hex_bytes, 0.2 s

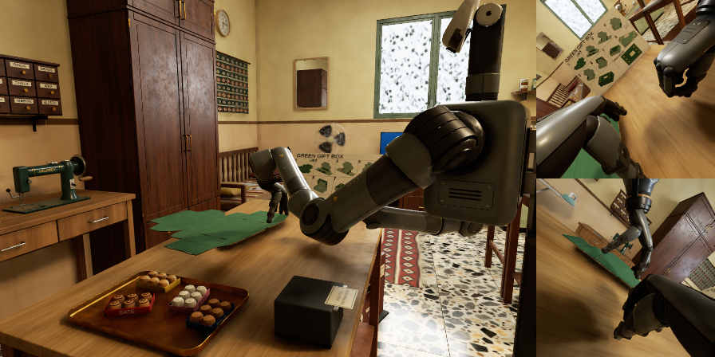R 158 361 1121, -30 92 24, -72 -39 57, 0, tips 14 24 127, 23 37 95, 6 44 66, -13 40 59. L 26 308 1148, -7 100 4, -45 1 -89, 96, tips 17 13 122, 29 -106 123, 6 -107 125, -18 -107 121. Camera 400, 0 15 99, 100 1 0

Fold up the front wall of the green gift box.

7E46A6766800800800FFF80080080080080080080080080080080080090E7F281A80B813800014800800800800800800800800800800800800
